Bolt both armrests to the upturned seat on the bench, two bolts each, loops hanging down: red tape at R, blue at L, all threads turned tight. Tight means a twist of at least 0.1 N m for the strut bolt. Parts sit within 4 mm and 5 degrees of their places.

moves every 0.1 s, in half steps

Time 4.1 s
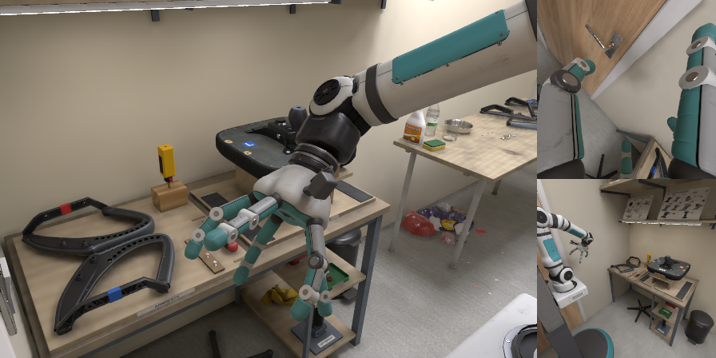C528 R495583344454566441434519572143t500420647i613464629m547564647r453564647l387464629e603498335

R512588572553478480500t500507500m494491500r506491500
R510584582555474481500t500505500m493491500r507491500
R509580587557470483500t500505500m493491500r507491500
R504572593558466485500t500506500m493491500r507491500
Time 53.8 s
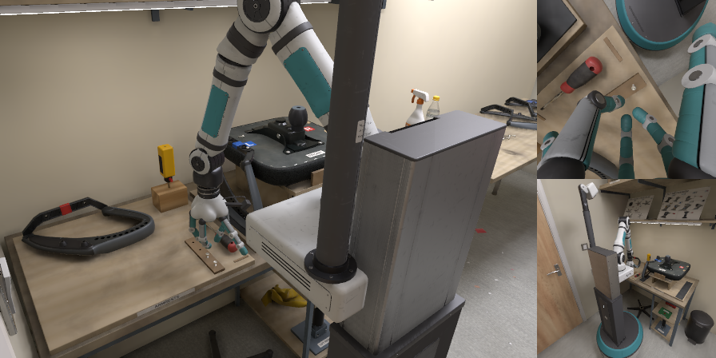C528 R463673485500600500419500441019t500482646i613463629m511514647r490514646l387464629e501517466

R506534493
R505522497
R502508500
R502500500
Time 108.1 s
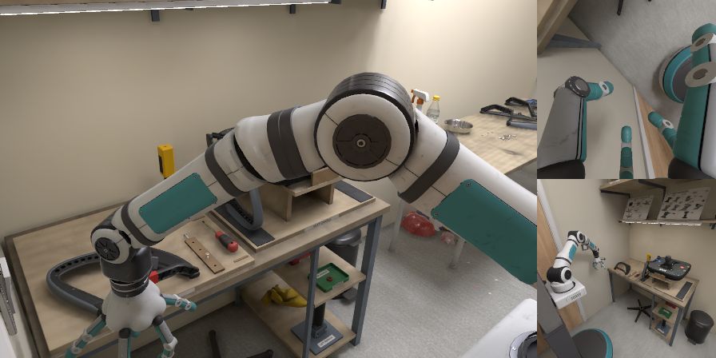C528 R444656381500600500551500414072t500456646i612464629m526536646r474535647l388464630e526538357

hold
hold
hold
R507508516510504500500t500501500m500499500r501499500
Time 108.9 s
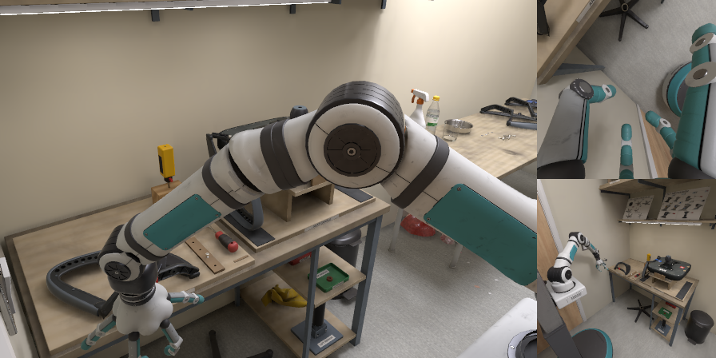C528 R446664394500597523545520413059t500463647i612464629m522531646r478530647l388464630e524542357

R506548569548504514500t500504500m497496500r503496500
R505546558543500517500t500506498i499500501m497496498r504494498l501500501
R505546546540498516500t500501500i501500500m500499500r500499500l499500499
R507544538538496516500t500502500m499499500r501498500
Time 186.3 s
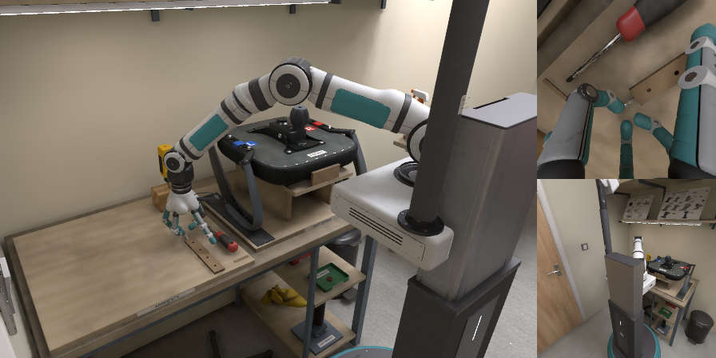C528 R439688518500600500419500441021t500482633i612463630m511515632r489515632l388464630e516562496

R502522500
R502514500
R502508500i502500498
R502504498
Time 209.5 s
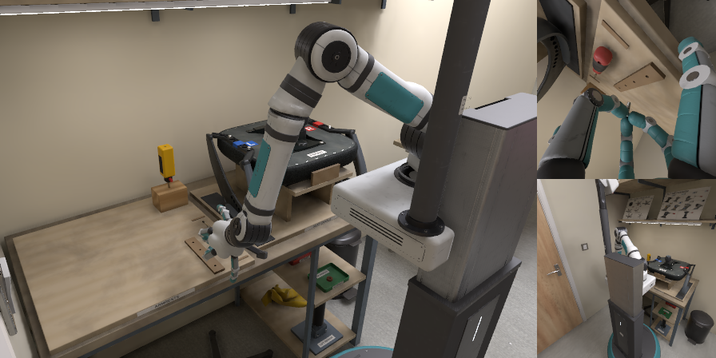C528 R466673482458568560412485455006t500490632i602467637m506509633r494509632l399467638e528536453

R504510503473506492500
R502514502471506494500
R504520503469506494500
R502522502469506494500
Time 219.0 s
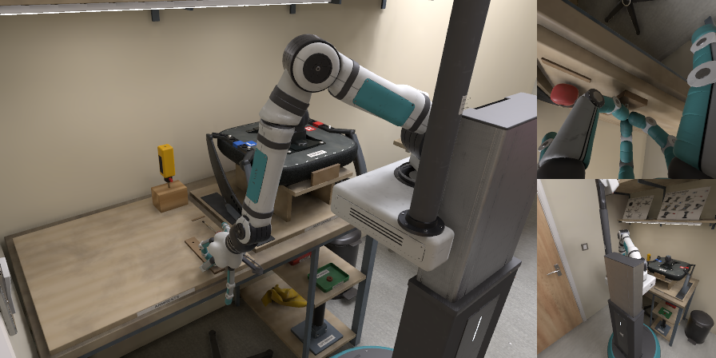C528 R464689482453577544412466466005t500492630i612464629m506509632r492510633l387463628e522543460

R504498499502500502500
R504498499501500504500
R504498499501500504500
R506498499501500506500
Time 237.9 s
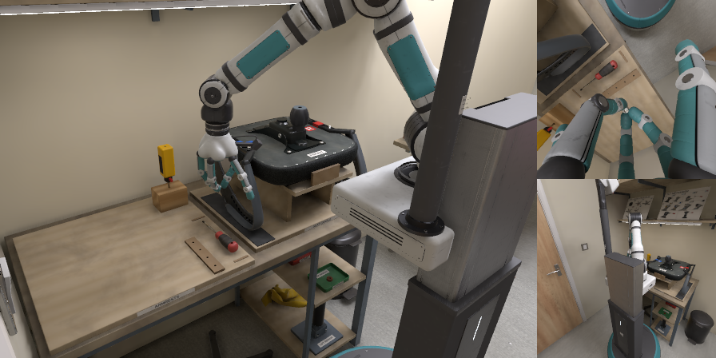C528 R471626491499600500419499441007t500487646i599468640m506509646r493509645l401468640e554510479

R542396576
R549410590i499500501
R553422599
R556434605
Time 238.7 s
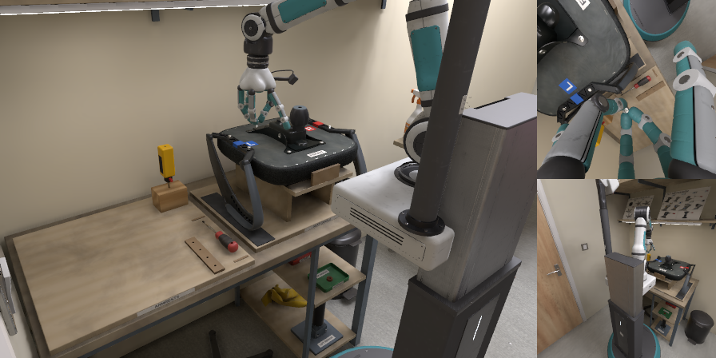C528 R496597535499600499419499441007t500487646i598468641m506509646r493509645l402469640e578501485

R580464606
R587470603m500498499
R592476600
R597482595
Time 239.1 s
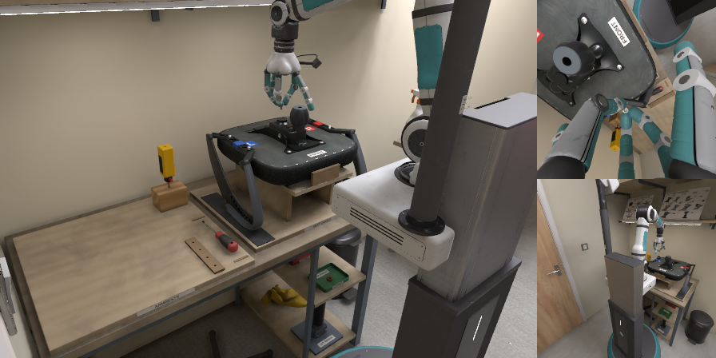C528 R514591557499600499419499441007t500487646i598468641m507508646r493509645l402469640e584500487

R602488592
R606494591
R606500591
R601508594
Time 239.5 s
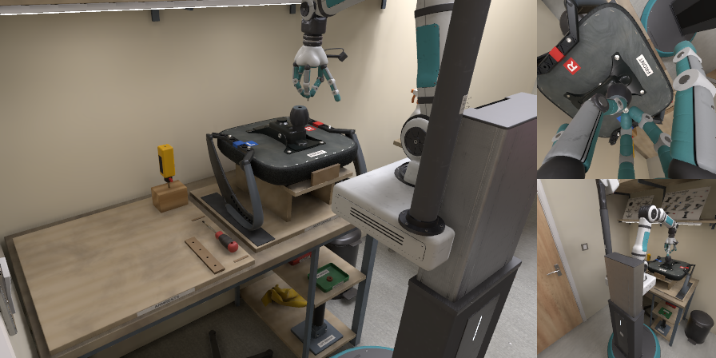C528 R537590576499600499419499441007t500487646i598468641m507508646r493509645l402469640e587500491

R592514600
R578526608
R562538615
R537552620
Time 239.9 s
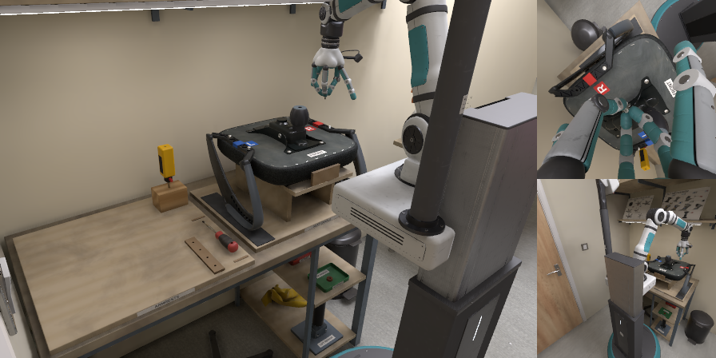C528 R553597600499600499419499441007t500487646i598468641m507508646r493509645l402469640e586505505

R513562619
R487568616
R467570610
R458564594
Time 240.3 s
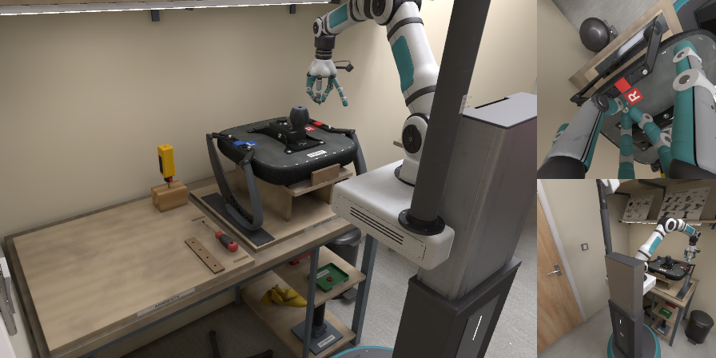C528 R550611625500600499419499441007t500487646i598468641m507508646r493509645l402469640e581520529

R458554575
R462542556
R469532541
R478520526m499500500r501498499
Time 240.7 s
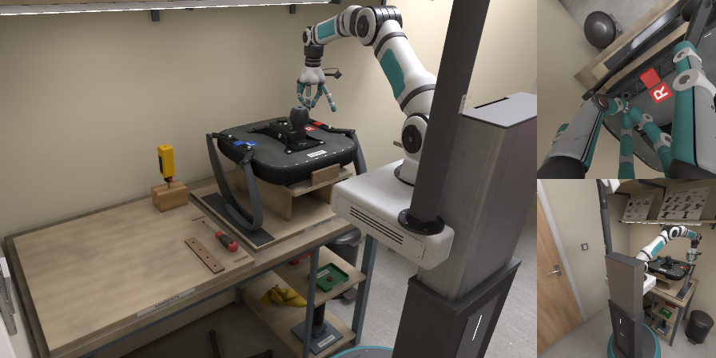C528 R543619636500600499419500441007t500487646i598468641m507508646r493509645l402469640e575534541

R487512516t500502500i502500499r501499499l498499499
R493504505i502499498
R498500500i503499498l497499499
Rr501498499l498499499
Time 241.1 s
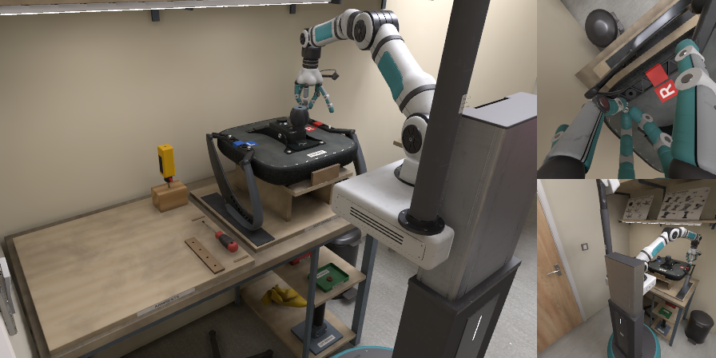C528 R541621638500600500419500441008t500487647i600467639m507509646r493509645l399467639e574537543

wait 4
R500498498
hold
hold
R504504491
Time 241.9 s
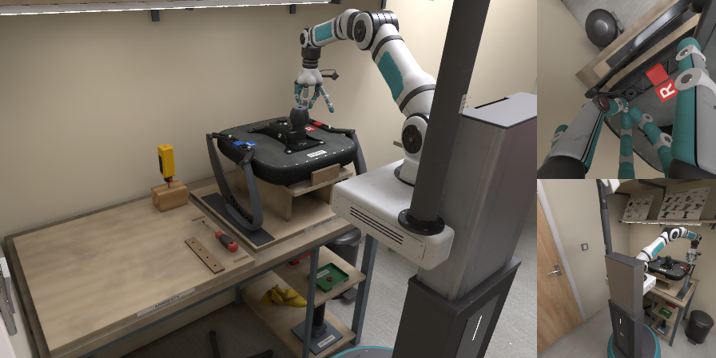C528 R541621638500600500419500441008t500487647i601467639m507509646r493509645l399467639e574538543

R507510485500502500500
R509514487
R508518491
R505518495
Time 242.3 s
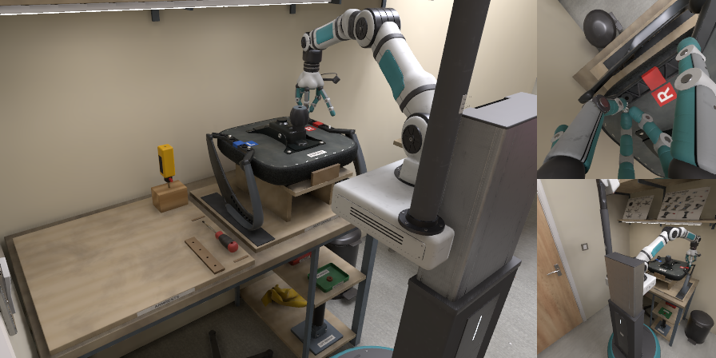C528 R542624636500600500419500442008t500487647i601467639m507509646r493509645l399467639e575536542

R503516496
R503514496
R503512496
R503510496
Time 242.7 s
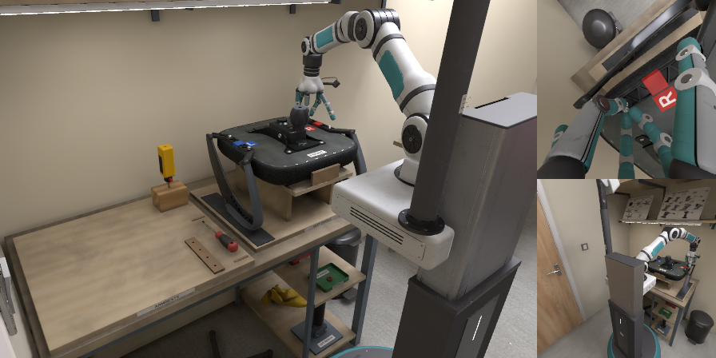C528 R543628635500600500419500442008t500487647i601467639m507509646r493509645l399467639e575536542

R505508497
R505508497
R502506498
hold
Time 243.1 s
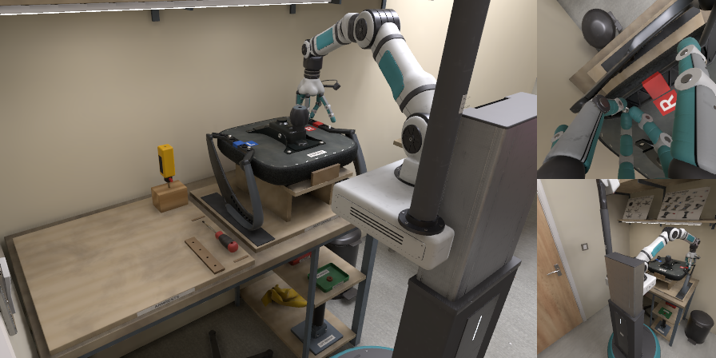C528 R543630635500600500419500442008t500487647i601467639m507509646r493509645l399467639e575537543

hold
Rt500503499m498499500
hold
Rt500502499m499499499r501498499
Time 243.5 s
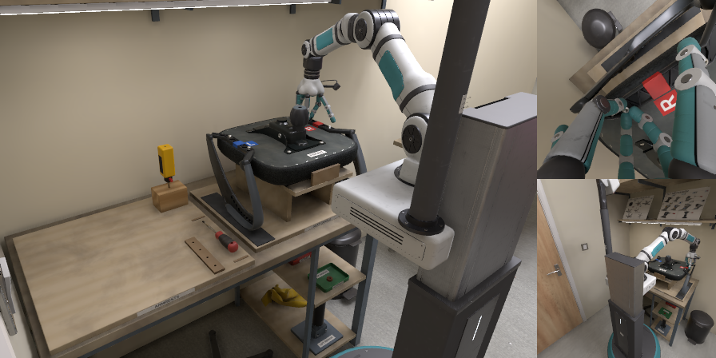C528 R543630635500600500419500442008t500488647i601467639m507509646r493509645l399467639e575537543

Rt500500499r500499500
R500496498t500499500m501500500r500501500
Rt500499500m501501500
R502492498t500499500r499501500
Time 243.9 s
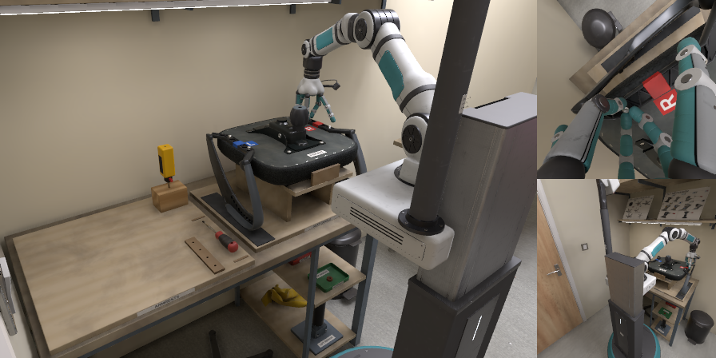C528 R543629635500600500419500442009t500487647i601467639m507509646r492510646l399467639e575537543

R502480498t500498500m501502500r499501500
R500466500t500497500m502503500r498503500
R497458504t500496500i506498496m503504500r498503500l494498496
R494458507i508497493r498503501l492497493
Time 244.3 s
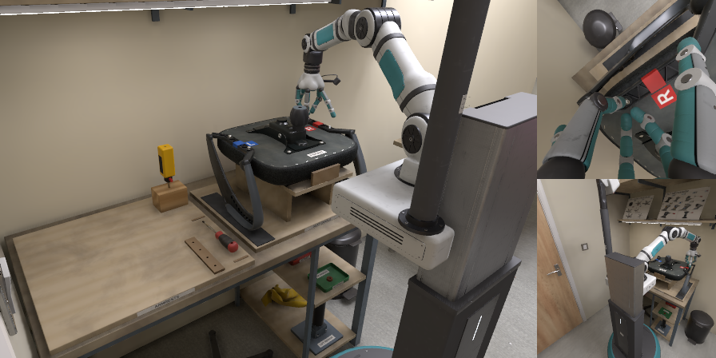C528 R543623636500600500419500442015t500484647i602467638m509512646r491512645l398467638e575536542

R493468507i509497493l491497493
R492482509i507498494
R497492505l495499495
Rr500501500
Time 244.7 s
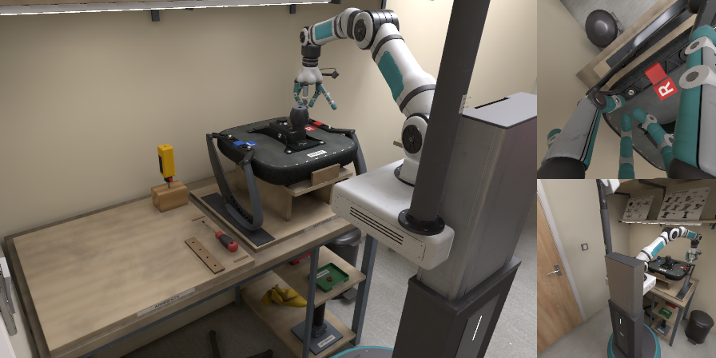C528 R541619638500600500419500442019t500482647i611464630m511514646r490514646l391464632e574537543

Ri501500499l496499496
Rl498499498
Ri501500499
hold
Rl496499496
hold
R503496495t500498500m501502500r499501500
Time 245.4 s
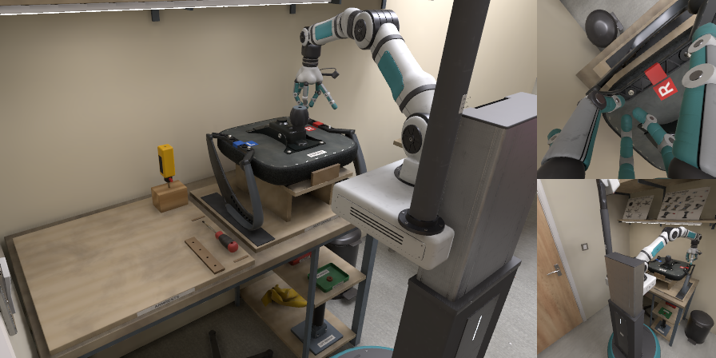C528 R541619638500600500419500442020t500482647i613464629m511514646r490514646l391465633e574537543

R512488482t500495500m503505500r497504500l498499498
R526476462504500501500t500491500m505507500r495507500
R539460439505500503500t500489500m506509500r493509500
R545448419507500506500t500489500m507510500r493510500l496499496
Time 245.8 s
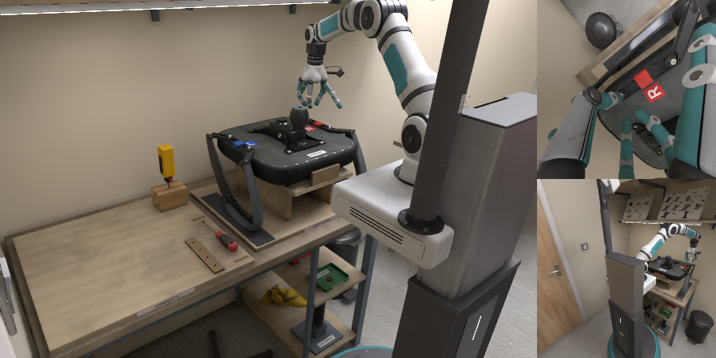C528 R546615630499600502419500442034t500474647i613464629m515520646r486520646l391465633e578526535

R540442406507500506500t500489500m507510501r492510501
R531438400507500506500t500490500m507509501r493509501
R507434395509500508500
R481432392511500508500
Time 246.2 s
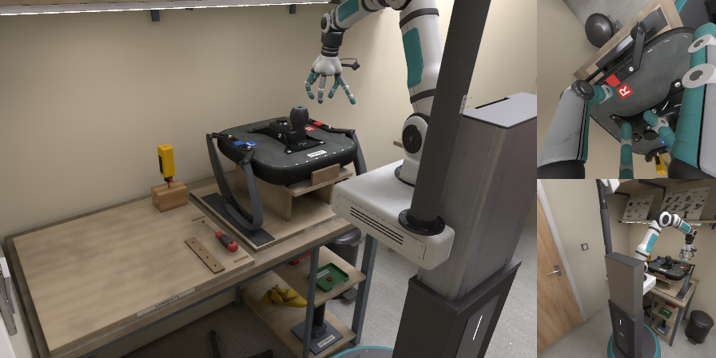C528 R551602609493599509418500442060t500462647i613464629m522530647r478530647l391465633e586507511

R453438390513498509500
R430448394513498509500
R414464401510500510500
R405476405510500510500
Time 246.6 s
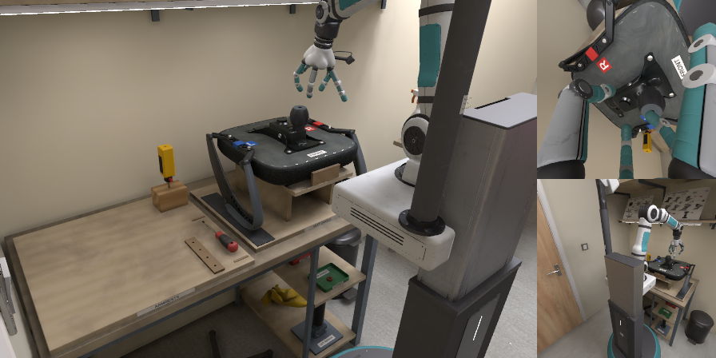C528 R537590587487597519419501442063t500461647i613464629m523532647r477532647l391465633e590500489

R398486410510500510500
R395492415511500508500
R392498421510500510500
R387504424512498511500
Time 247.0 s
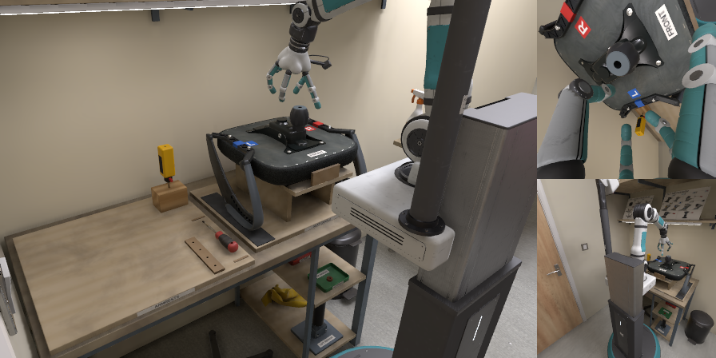C528 R513589569481594528419501442063t500461647i613464629m523532647r477532647l391465633e591498481

R383510431512498511500
R382518439512500511500
R378524449512500511500
R376528456514498513500
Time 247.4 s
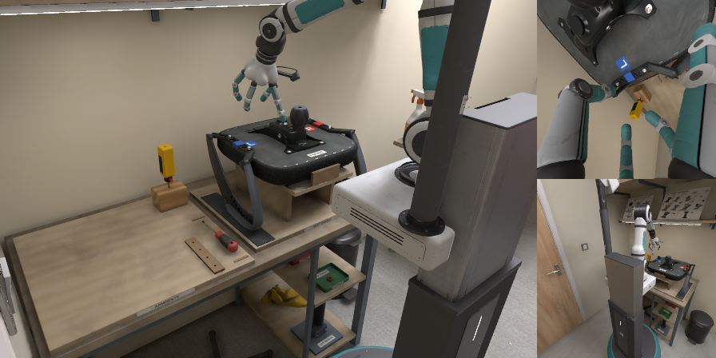C528 R486592555475589537419501442063t500461647i613464629m523532647r477532647l391465633e583500482

R374536466514498513500
R375540472514500513500
R375546483514500513500
R379554492514500511500
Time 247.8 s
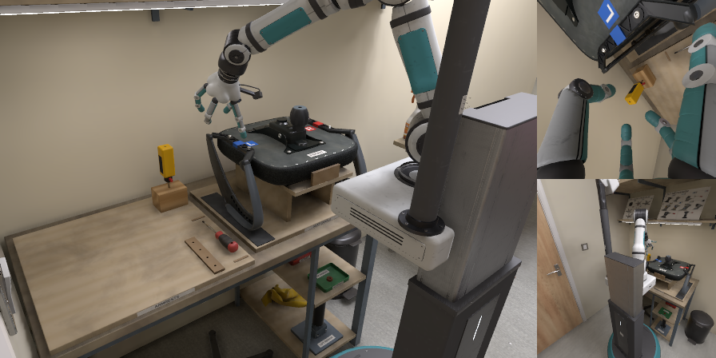C528 R458601549467583546419500442063t500461647i613464629m523532647r477532647l391465633e565506487

R385568503512500511500
R393578513511498508500
R414580523509498508500
R437576530507500506500
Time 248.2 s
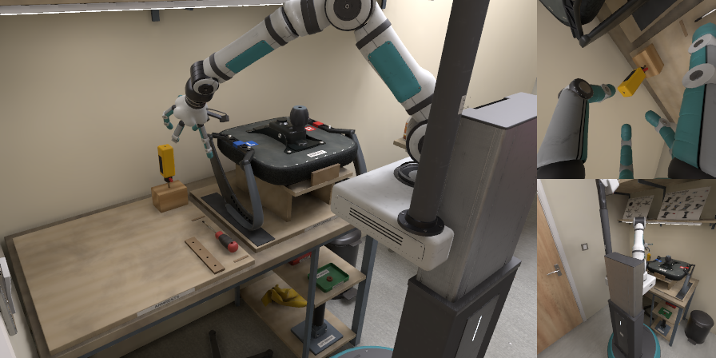C528 R434617551463577552419501441063t500461647i613464629m523532647r477532647l391465633e543519491

R457564530
R474550529502500502500
R487534524
R492520517
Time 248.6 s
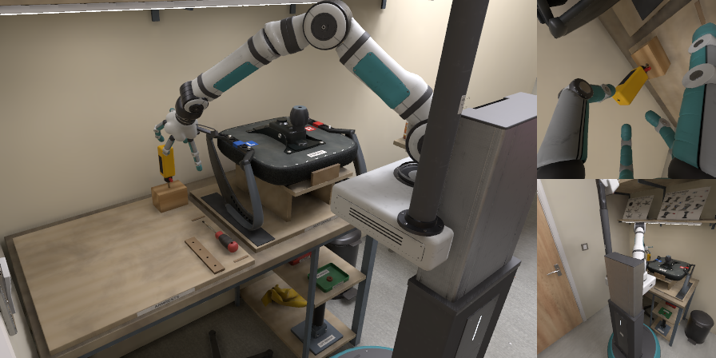C528 R427629557462576553419500442063t500461647i613464629m523532647r477532647l391465633e534529495

R498510510
hold
hold
hold
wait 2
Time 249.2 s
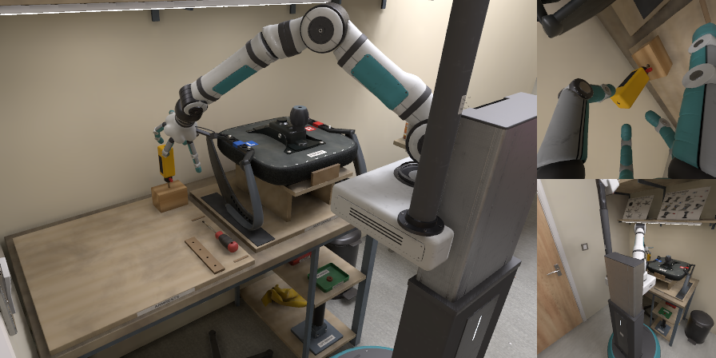C528 R426630558462576553419500442063t500461647i613464629m523532647r477532647l391465633e533530496

hold
hold
R504496501
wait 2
R494514507t500501500m499499500r501499500
R482530517t500502499m498498499r502498499
R472544527502500500500t500508498i497501503m495494498r505494498l498499498
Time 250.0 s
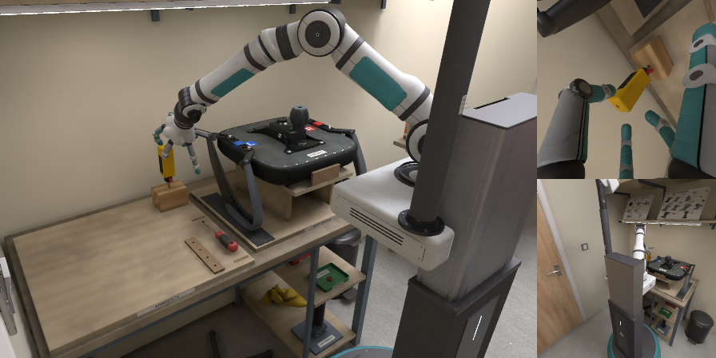C528 R424634560462576553419500442061t500461647i613464629m523531647r477531647l391465633e531534497

R467550532t500501499i500499500m499498499r501498499l496499496
R474544529t500505499i498501502m497495499r503495499l498499498
R483532523t500497501i501500499m502502501r499502501l496499496
R491520516i501500499r499502501
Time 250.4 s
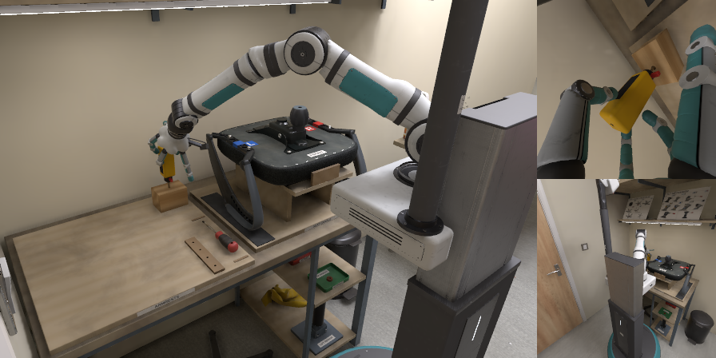C528 R418643566462575554419501442052t500465645i612464630m520527646r480527646l391465633e525545501

R496512509t500497501m502503501r498503501
R499504504500500502500l498499498
hold
R502496500
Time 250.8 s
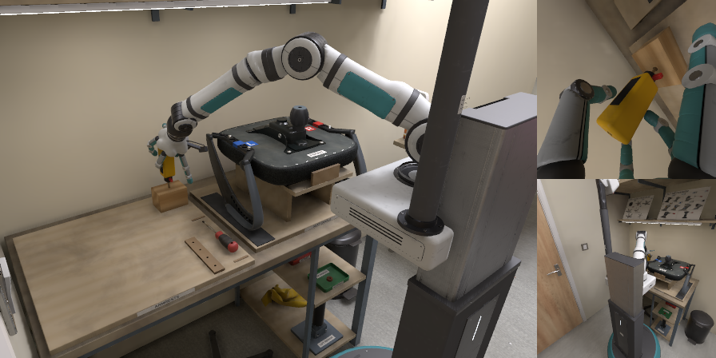C528 R417646568462575554419500442058t500463646i613464629m522530647r478530647l391465633e524547502

Rl496499496
Rt500501500m499499500r501498500
Rt500504500m497496500r503495500
Rt500508500m495493500r505493500
Rt500510500m494491500r506492500
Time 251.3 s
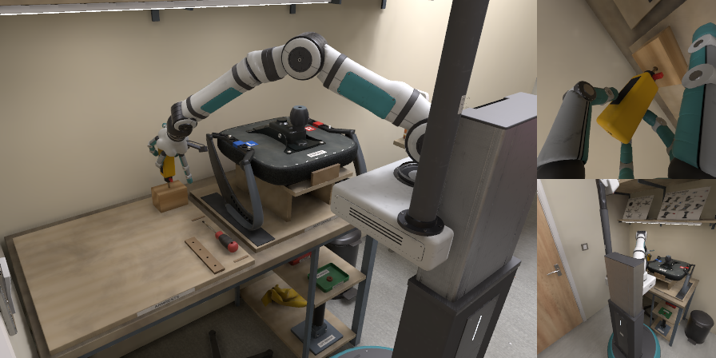C528 R417645568461575554419500442048t500468646i613464629m519526647r481526647l391465633e524547502

Rt500502500m499499499r501499499
Rt500506496i498501502m496494496r504494496l498499498
Rt500518490i495502505m489485491r511485491l500499500
Rt500528482i494502505m484477485r516477485l503501503
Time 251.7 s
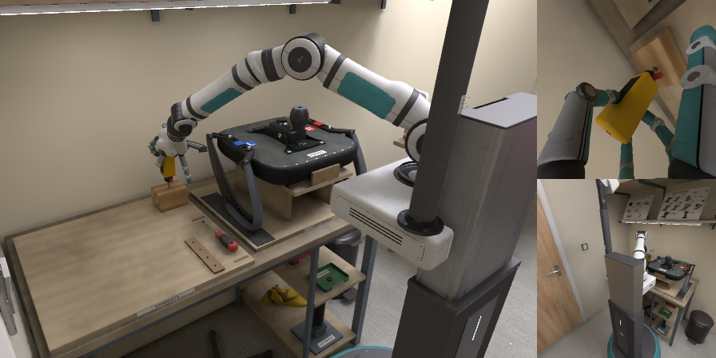C528 R417646568461575554419500442042t500471645i611464631m517524646r484524645l392465633e524548502

Rt500527484i494502505l505502504
Rt500528483i494502505m485478486r514478486l506502505
Ri494502505l506502504
Rt500527484i494502505l506502504
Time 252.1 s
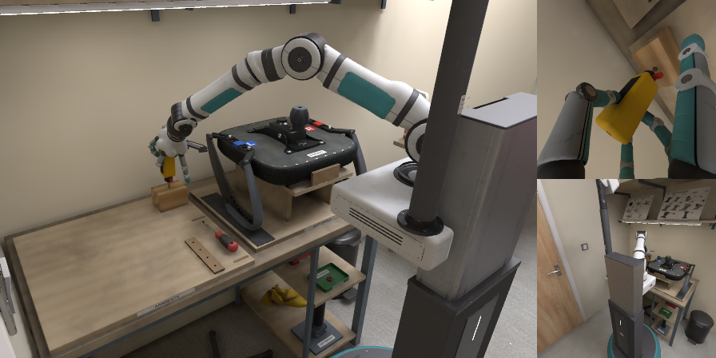C528 R417646568461575554419500442041t500472644i605466636m516523645r485523645l397467638e524547502

Ri494502504
Ri497501502l506502503
Rm486477486l506502503
R504494499i497501502r513477486l506502503
